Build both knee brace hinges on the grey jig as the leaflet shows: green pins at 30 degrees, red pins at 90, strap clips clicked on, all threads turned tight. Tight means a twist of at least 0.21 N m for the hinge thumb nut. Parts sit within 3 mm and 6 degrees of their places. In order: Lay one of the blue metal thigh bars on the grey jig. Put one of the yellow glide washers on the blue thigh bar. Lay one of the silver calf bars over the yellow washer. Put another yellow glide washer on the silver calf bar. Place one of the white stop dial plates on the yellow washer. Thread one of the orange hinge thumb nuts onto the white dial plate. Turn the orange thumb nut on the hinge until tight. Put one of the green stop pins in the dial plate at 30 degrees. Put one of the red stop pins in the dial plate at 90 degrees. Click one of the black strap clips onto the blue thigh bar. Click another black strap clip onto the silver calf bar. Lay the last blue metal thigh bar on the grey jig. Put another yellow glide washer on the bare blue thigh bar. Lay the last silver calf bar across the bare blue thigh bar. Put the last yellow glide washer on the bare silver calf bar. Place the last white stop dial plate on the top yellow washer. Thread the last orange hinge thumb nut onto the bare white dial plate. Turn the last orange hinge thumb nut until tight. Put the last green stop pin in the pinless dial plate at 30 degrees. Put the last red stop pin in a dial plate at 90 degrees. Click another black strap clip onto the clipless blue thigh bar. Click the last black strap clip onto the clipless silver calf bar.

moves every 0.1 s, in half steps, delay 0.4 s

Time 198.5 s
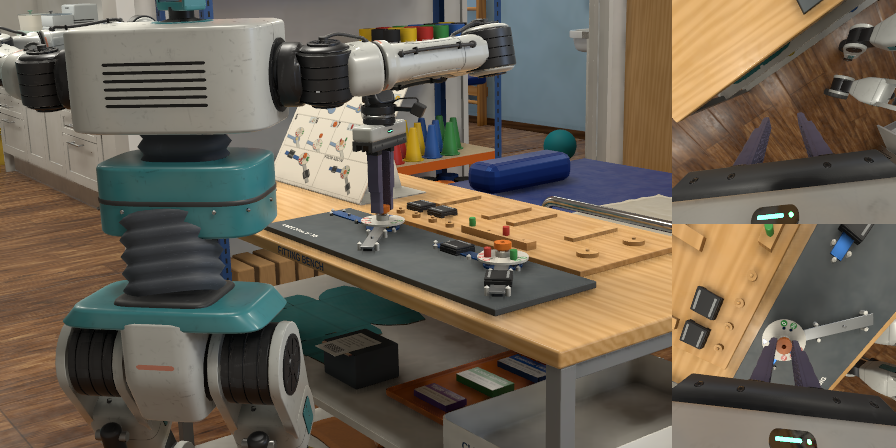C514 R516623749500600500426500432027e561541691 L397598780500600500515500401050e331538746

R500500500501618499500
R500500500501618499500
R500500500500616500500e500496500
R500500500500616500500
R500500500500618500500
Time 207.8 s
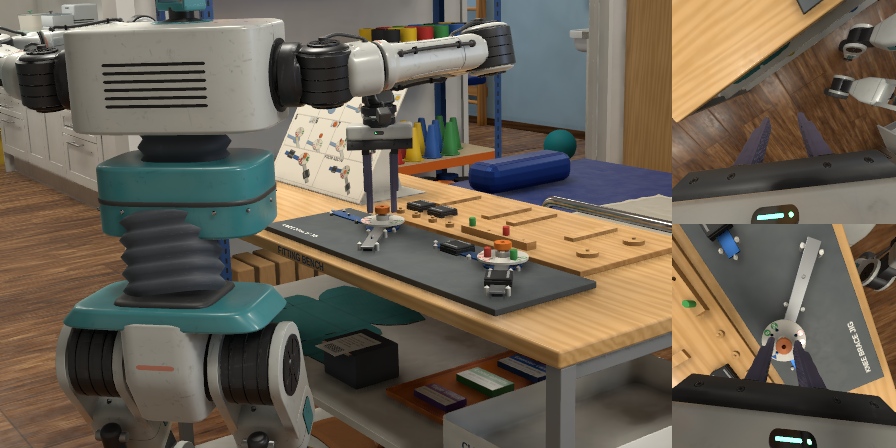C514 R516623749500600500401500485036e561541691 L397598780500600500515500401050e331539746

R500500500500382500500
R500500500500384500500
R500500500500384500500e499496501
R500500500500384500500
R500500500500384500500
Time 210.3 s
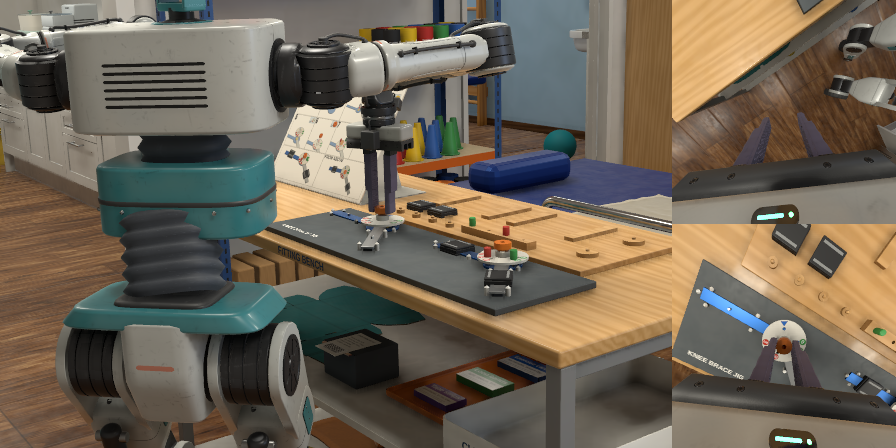C514 R516623749500600500568500426028e561541691 L397598780500600500515500401050e331539746

R500500500500618500500
R500500500500616500500e500498500
R500500500500616500500
R500500500500616500500
R500500500500616500500e500496500
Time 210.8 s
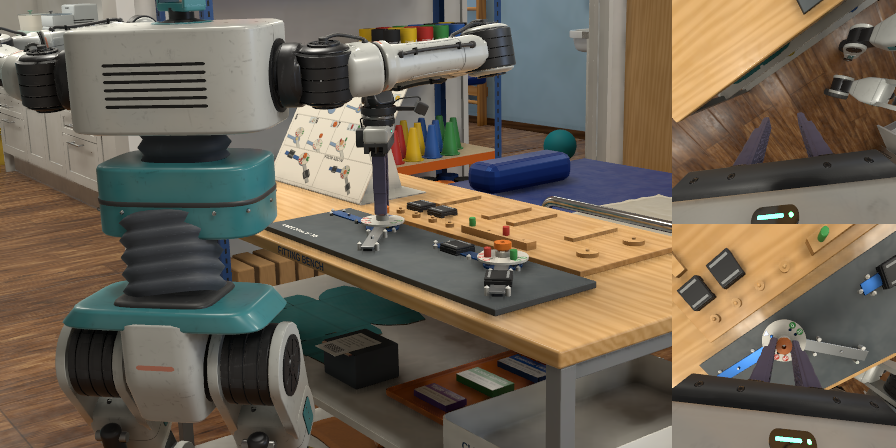C514 R516623749500600500463500407028e561541691 L397598780500600500515500401050e331539746

R500500500501618499500
R500500500501618499500
R500500500500616500500
R500500500500616500500e500498500
R500500500500618500500
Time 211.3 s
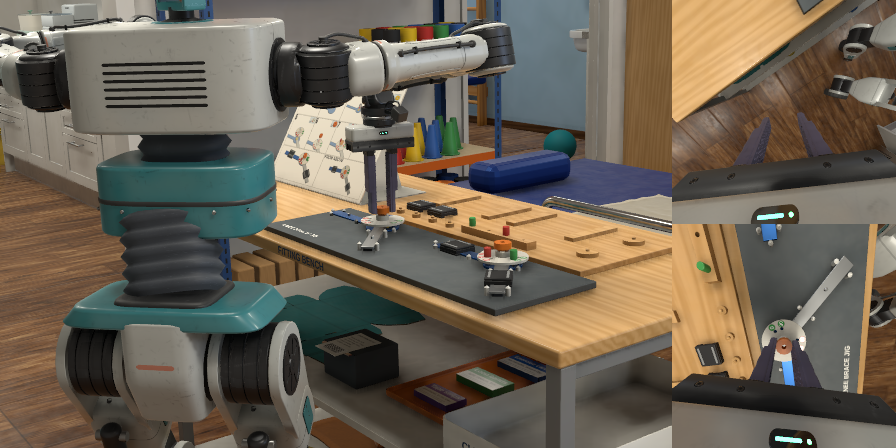C514 R516624749500600500400500492028e561540691 L397598780500600500515500401050e331538746

R500500500500618500500
R500500500500616500500e499494501
R500500500500614500500
R500500500500604500500
R500500500500588500500
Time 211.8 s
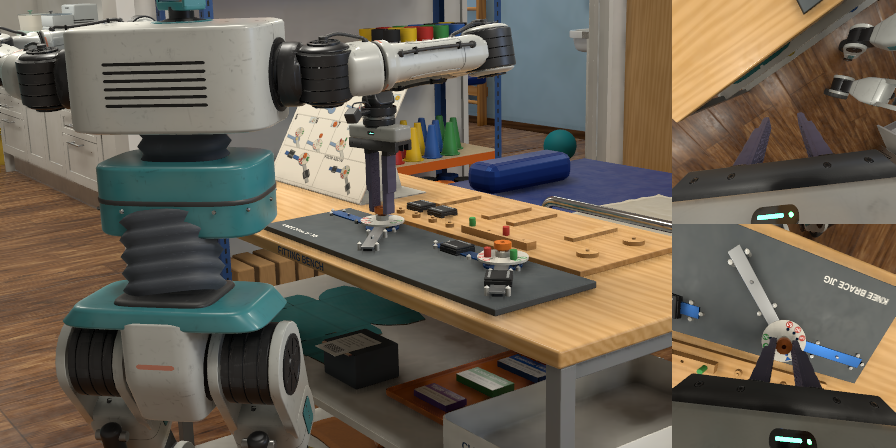C514 R516624749500600500450500587028e561541691 L397598780500600500515500401050e331538746

R500500500500552500500
hold
hold
hold
R500500500500500500510
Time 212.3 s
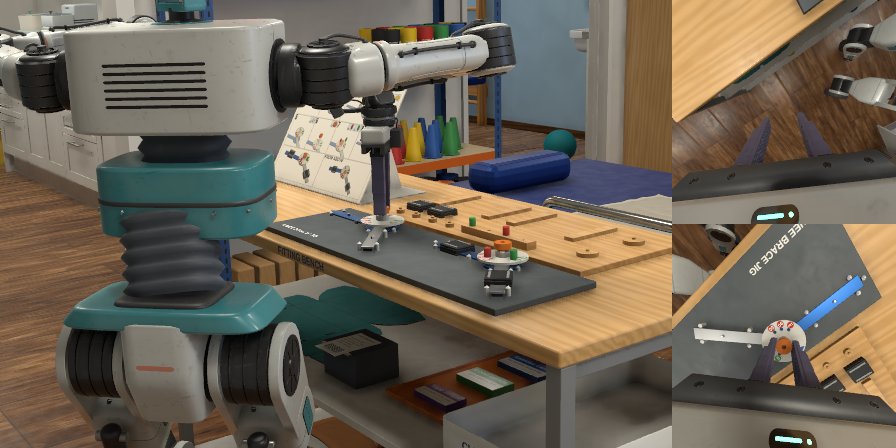C514 R516624749500600500532500595028e561541691 L397598780500600500515500401050e331539746

R500500500500500500508
hold
hold
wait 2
R500500500500480500500
R500500500500444500500
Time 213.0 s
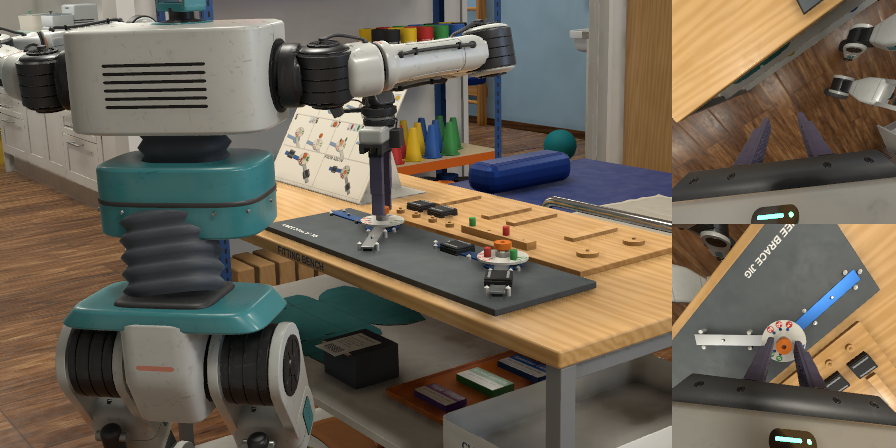C514 R516624749500600500532500595036e561541691 L397598780500600500515500401050e331539746

R500500500500414500500
R500500500500396500500e500494500
R500500500501386499500
R500500500501384499500
R501500499500384500500
R501500501500384500500e499494501
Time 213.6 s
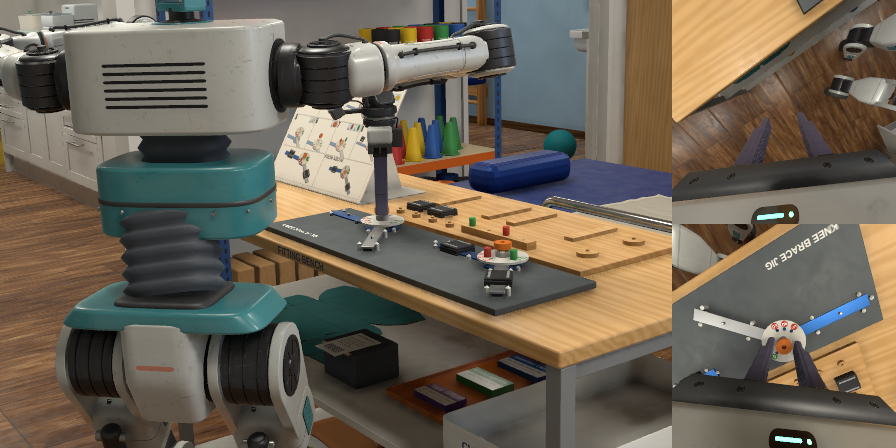C514 R516624749500600500484500599036e561541691 L397598780500600500515500401050e331539746

R500500500500384500500
R500498500500382500500
R500500500500382500500
R500500500500384500500
R500500500500384500500e500496500
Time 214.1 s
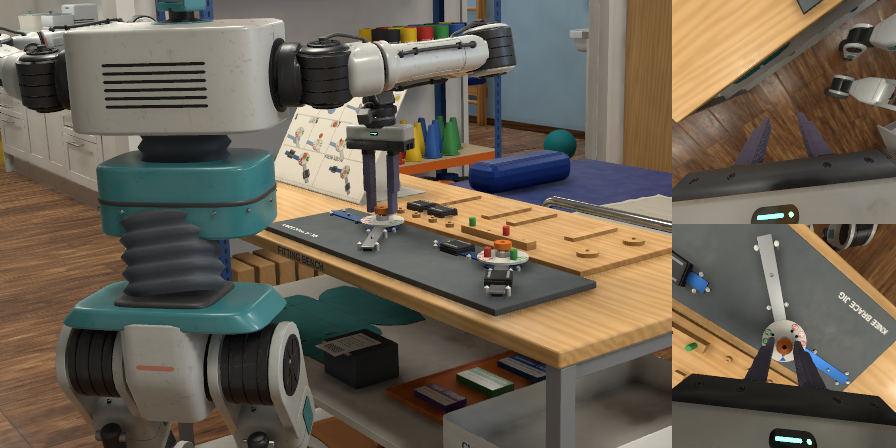C514 R516624749500600500405500530036e561540691 L397598780500600500515500401050e331539746

R500500500500384500500
R500500500500384500500
R500502500500382500500
R500500500500382500500e500498500
R500500500500384500500
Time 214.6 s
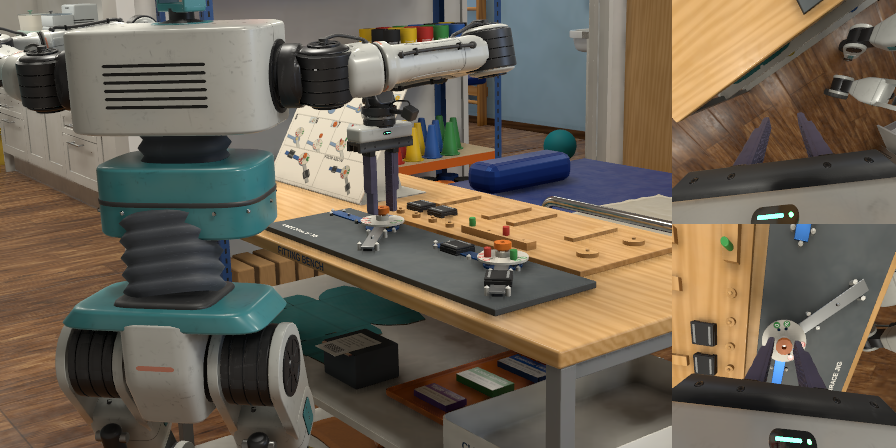C514 R516623749500600500432500427036e561540691 L397598780500600500515500401050e331539746

R500500500500384500500
R500500500500384500500e500498500
R500500500500384500500
R500500500500382500500
R500500500499390499500
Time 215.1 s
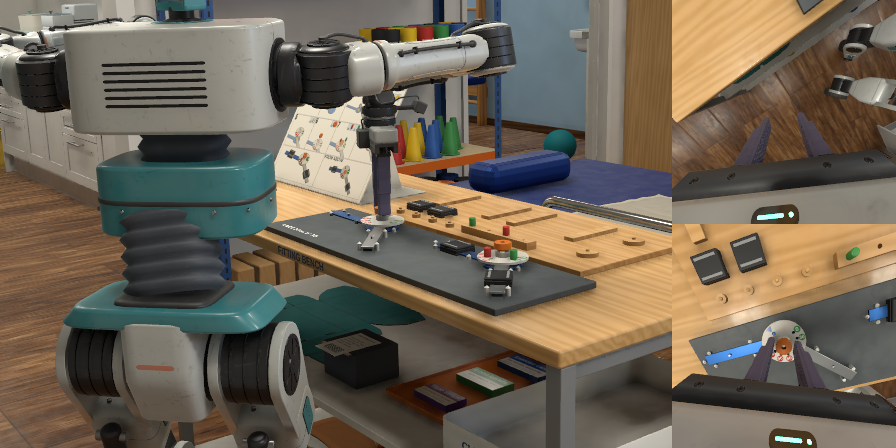C514 R516624749500600500536500407036e561541691 L397598780500600500515500401050e331539746

R500500500501402499500e499494501
R500500500500430500464
R500500500500468500500
hold
hold
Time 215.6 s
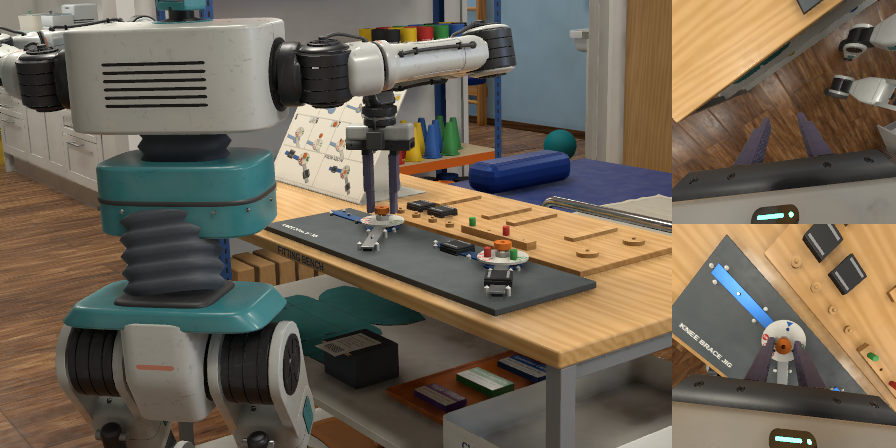C514 R516624749500600500599500488036e561540691 L397598780500600500515500401050e331539746

hold
hold
R500500500500520500500
R500500500500556500500
R500500500500584500500
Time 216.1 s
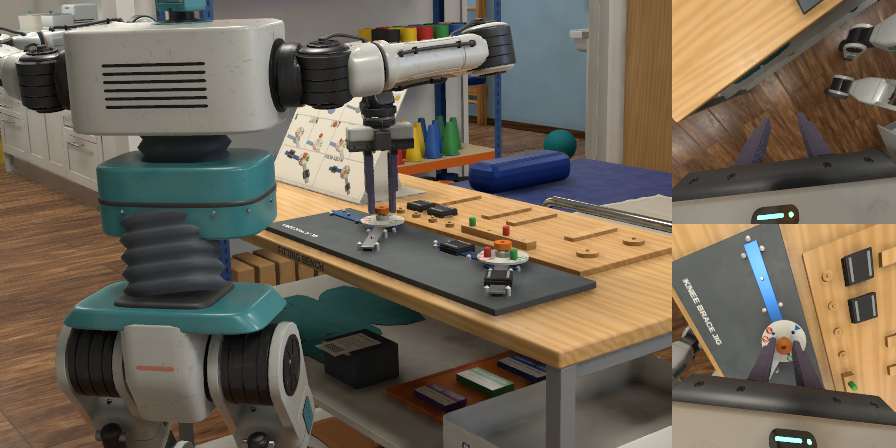C514 R516624749500600500599500511028e561540691 L397598780500600500515500401050e331539746

R500500500500602500500
R500500500500612500500e500496500
R500500500500614500500
R500500500500614500500
R500500500500616500500
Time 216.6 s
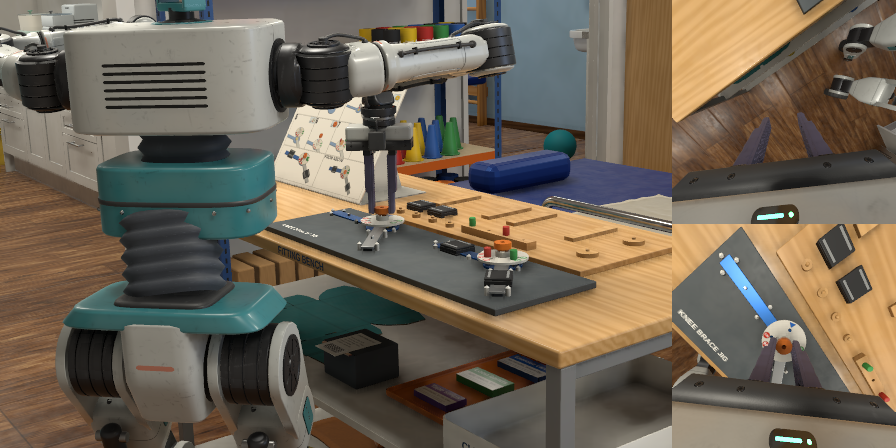C514 R516624749500600500593500464028e561541691 L397598780500600500515500401050e331539746

R500500500500616500500e500496500
R500500500500614500500
R500500500500614500500
R500500500500614500500
R500500500500614500500e500496500
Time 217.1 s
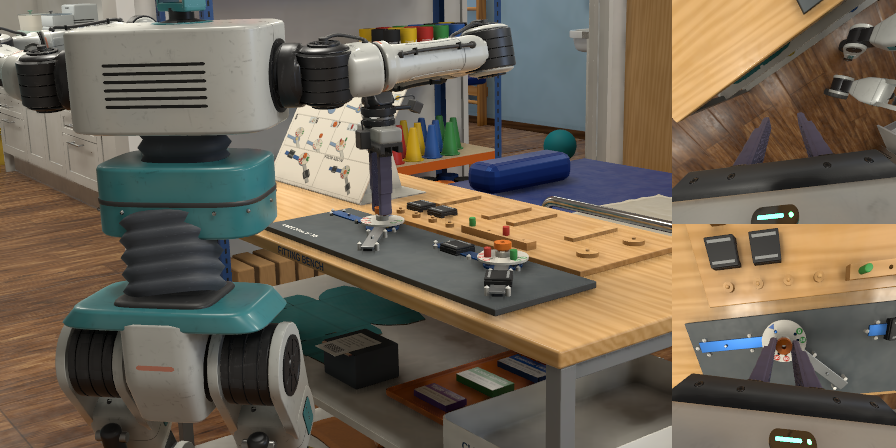C514 R516624749500600500510500401028e561541691 L397598780500600500515500401050e331539746

R500500500501614499500
R500500500501614499500
R500500500500616500500
R500500500501616501500e502498496
R500500500500614500500
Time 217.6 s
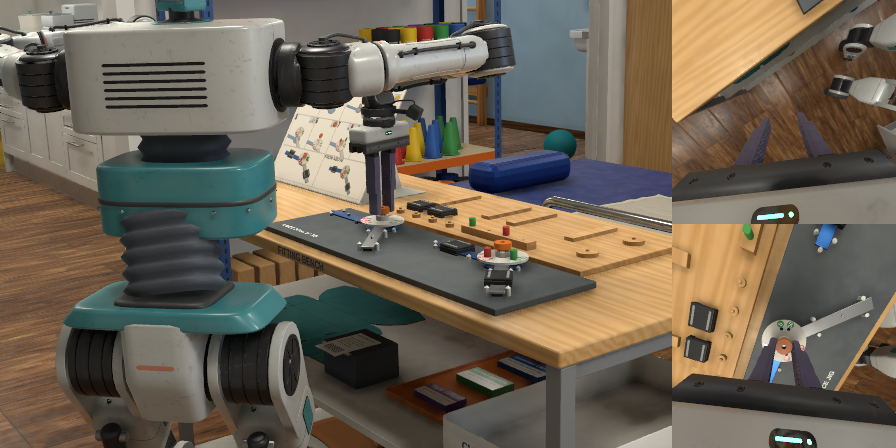C514 R516624749500600500416500445028e561540691 L397598780500600500515500401050e331538746

R500500500500614500500
R500500500501614499500
R500500500500608500500e500494500
R500500500500596500500
R501500501500584500500
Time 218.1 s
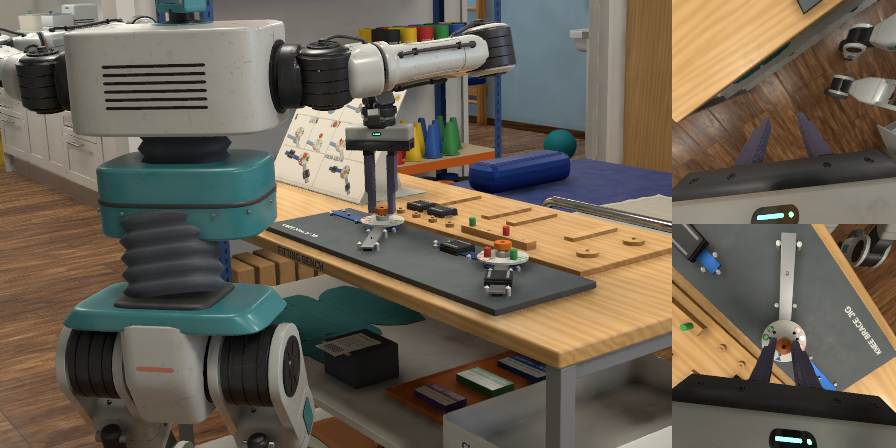C514 R516624749500600500413500550028e561541691 L397598780500600500515500401050e331539746

R501500501500570500500
R501500501500558500500
R500500500501550499500
R500500500501538499500
hold
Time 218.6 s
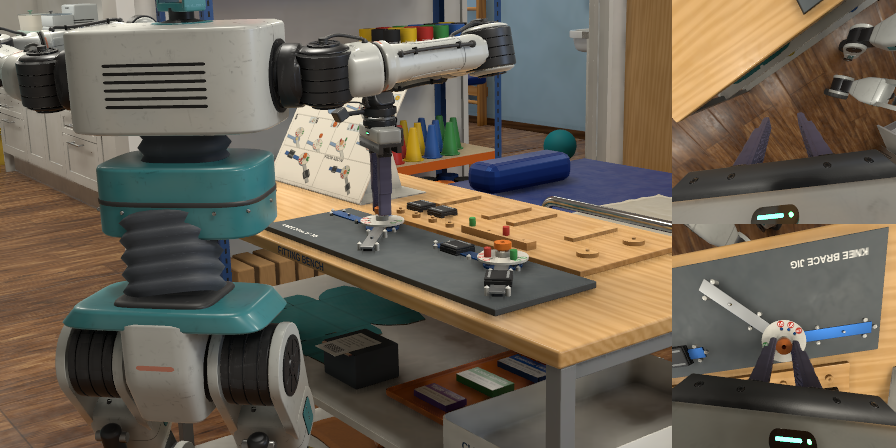C514 R516624749500600500486500599028e561541691 L397598780500600500515500401050e331539746

hold
R501500501500504500500
hold
hold
R501500501500504500510
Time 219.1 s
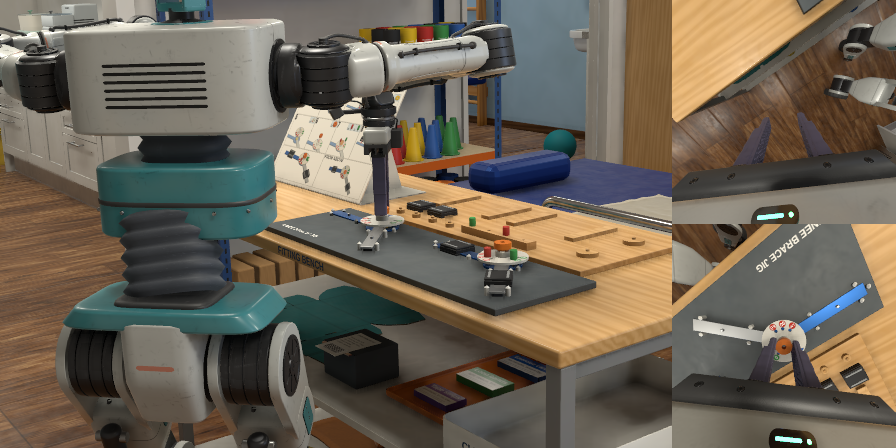C514 R516624749500600500516500599028e561541691 L397598780500600500515500401050e331539746

R501500501500504500509
hold
hold
hold
hold
hold
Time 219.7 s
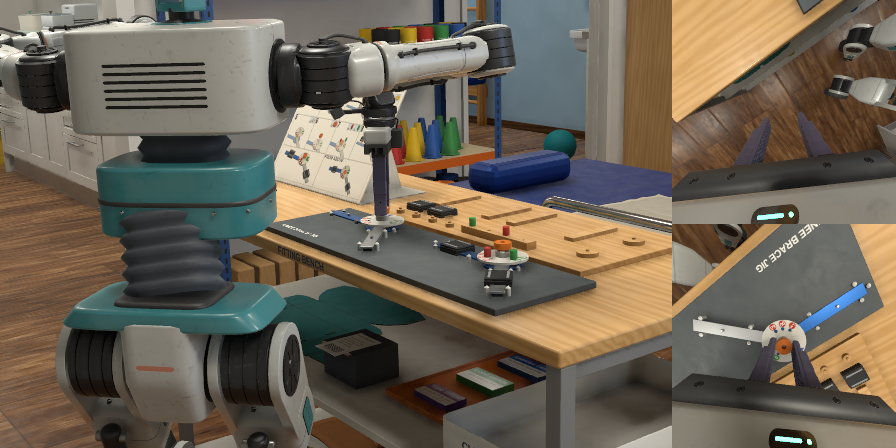C514 R516624749500600500517500598038e561541691 L397598780500600500515500401050e331539746

hold
R499486499
R503474497500498500487
R525468491500486500500
R552470483500474500500
R581482470500460500500e525492435
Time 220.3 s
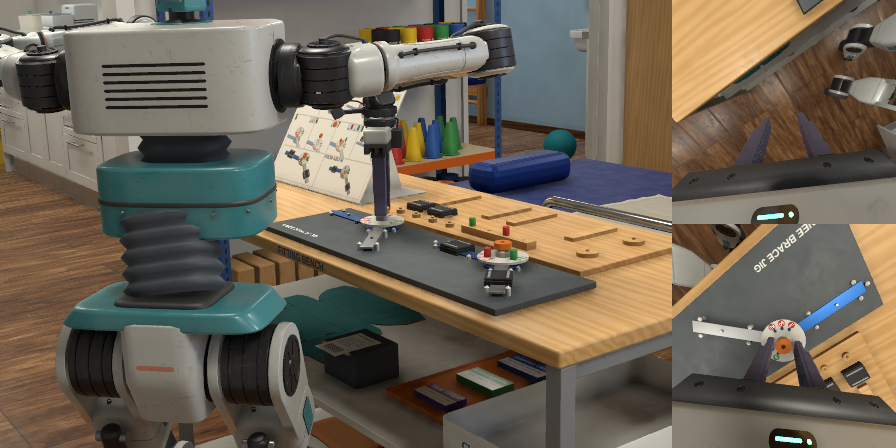C514 R516623749500600500518500598037e561541691 L397598780500600500515500401050e331539746

R601492463500448500500
R611498459499442499500
R610500461499444499500
R593502465499452499500
R571502474501462499500
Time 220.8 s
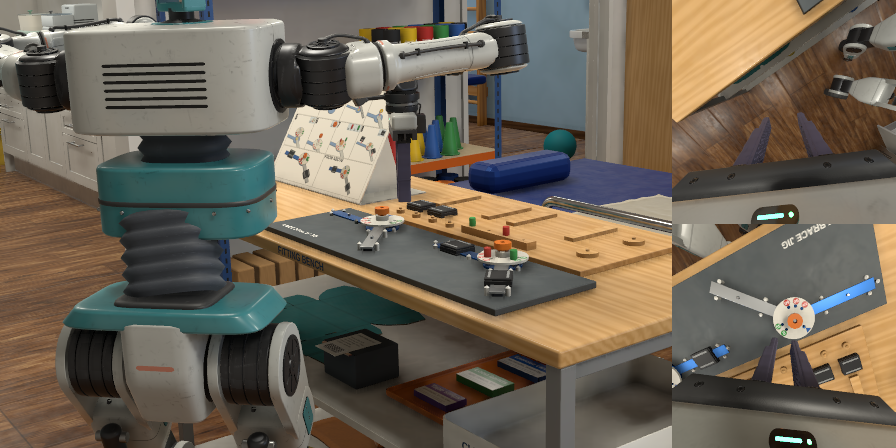C514 R533616743499600500489499599024e566539676 L397598780500600500515500401050e331539746

R549506483501472499500
R533510489499482499500
R519514494499490499500
R510518496
R504512499500498500500
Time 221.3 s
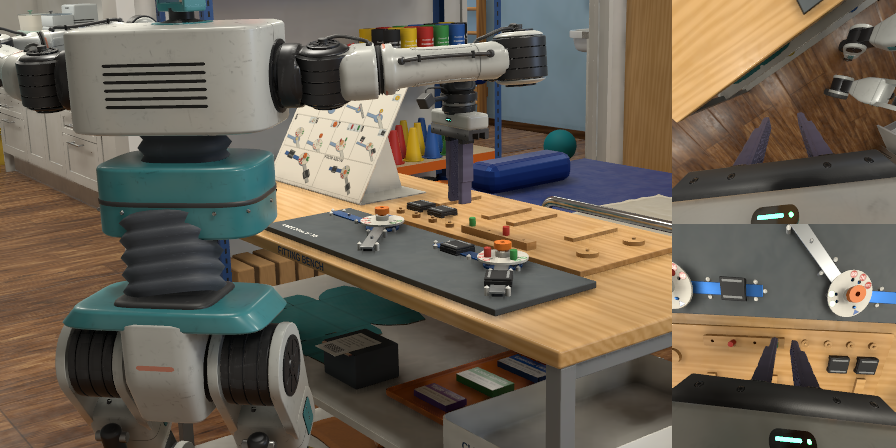C514 R555617735500600501450499586024e569542661 L397598780500600500515500401050e331539746

R500504500
hold
hold
hold
R500506500
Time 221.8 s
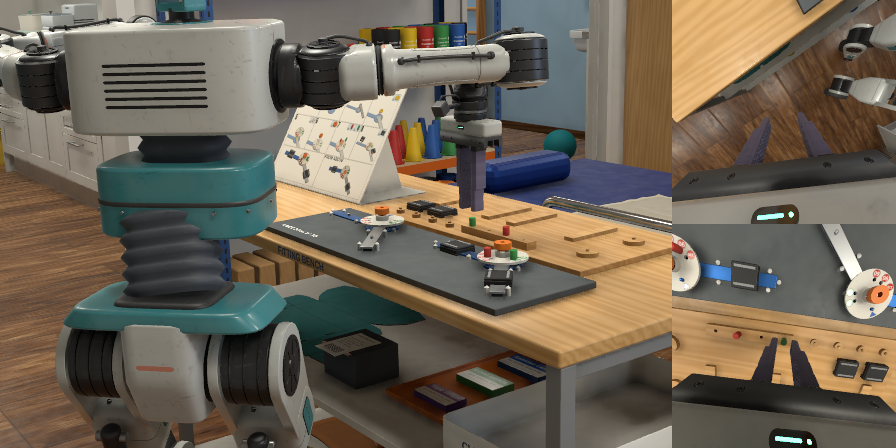C514 R558620734500600500445500584024e569543660 L397598780500600500515500401050e331539746

R500514500
R500524500
R500530500
R500526500
R500518500
R500510500
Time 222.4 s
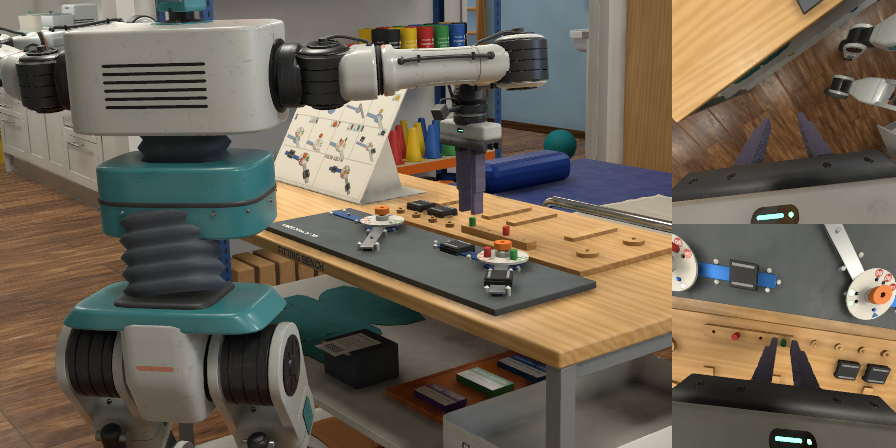C514 R558623734500600500445500584024e569544660 L397598780500600500515500401050e331539746

hold
hold
R500500500501500499476
hold
hold
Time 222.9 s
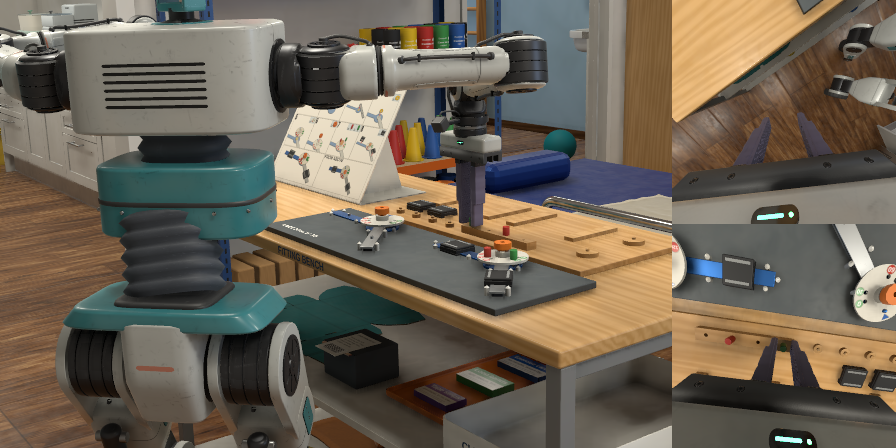C514 R558628734500600500445500584024e569544661 L397598780500600500515500401050e331539746

hold
hold
hold
hold
hold
R500488500
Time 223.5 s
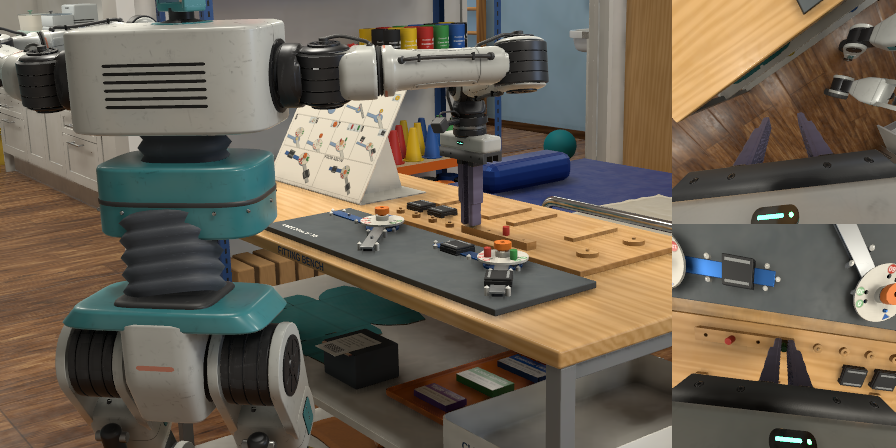C514 R558628734500600500445500584011e569544661 L397598780500600500515500401050e331539746

R500472500
R499452501500498500500
R496440501499494501500
R481448503499478501500e498486507
R464466508500458500500e498484515
R448482511499440499500
R437494514500426500500
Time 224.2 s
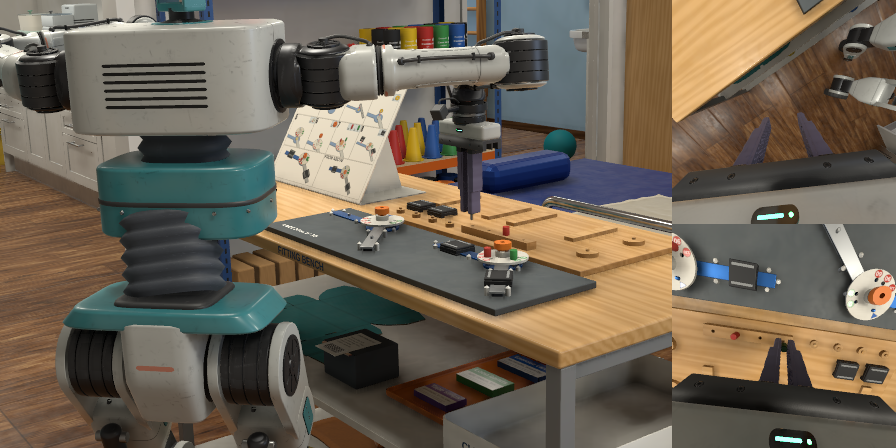C514 R558618734500600500443500582011e569543660 L397598780500600500515500401050e331539746

R431500516500420500500
R431502516499418501500
R430502517499418501500
R430500517501418501500e489490545
R434500516501422501500e489490542
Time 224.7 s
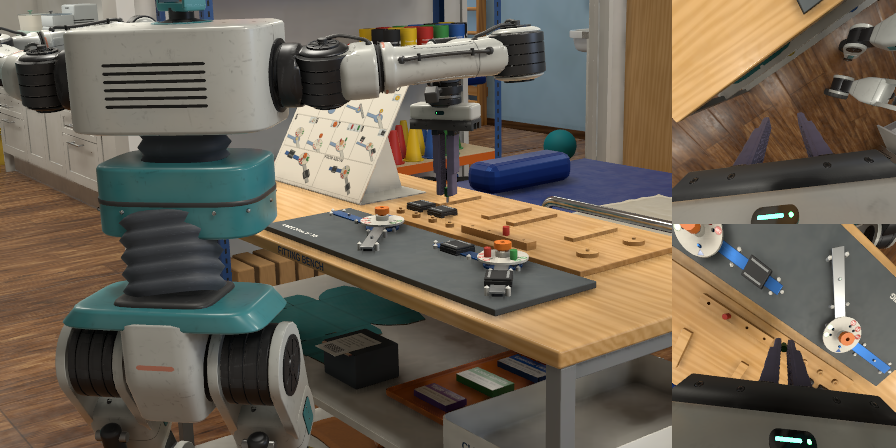C514 R543613737501600500407501536011e569540667 L397598780500600500515500401050e331539746

R438502515500428500500e488494543
R450512510499442501500e488498538
R466520507499458501500
R483528505501478501500
R496532501
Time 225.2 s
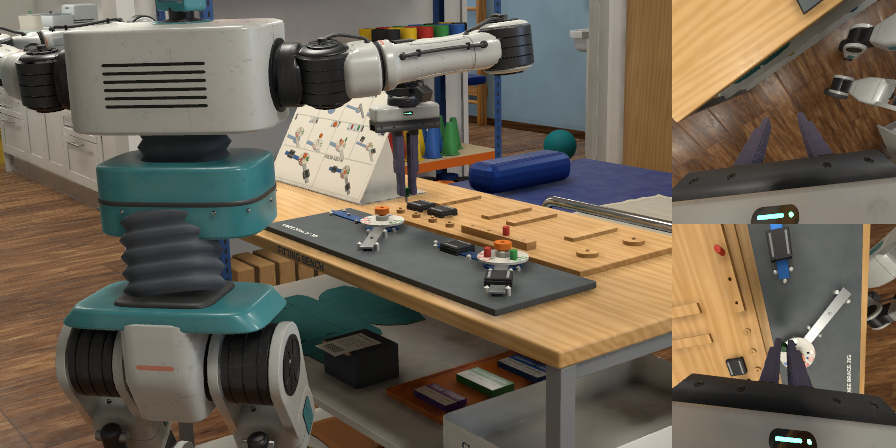C514 R524613742501600500408501462011e565538679 L397598780500600500515500401050e331539746

R500528500
R501518501
R500508500
R500502500
hold
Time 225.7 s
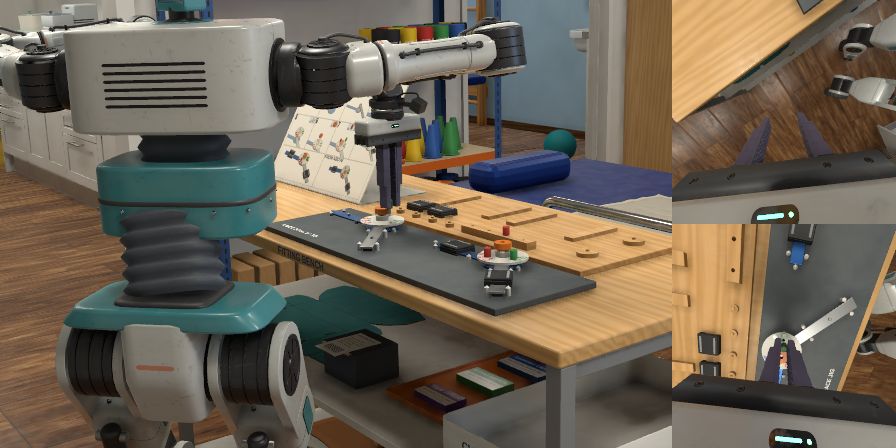C514 R520621743500600500417500444011e564540683 L397598780500600500515500401050e331539746

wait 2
R500502500
R500506500
R500510500
R500512500
R501512499
R501512499
